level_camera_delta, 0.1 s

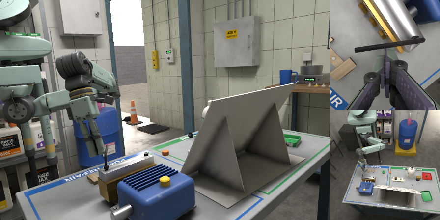R -206 229 626, 21 96 -19, 5 -21 -98, 0. Base. Camera 361, -1 20 98, 100 6 0

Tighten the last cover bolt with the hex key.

R555501504501500501500 B500500500
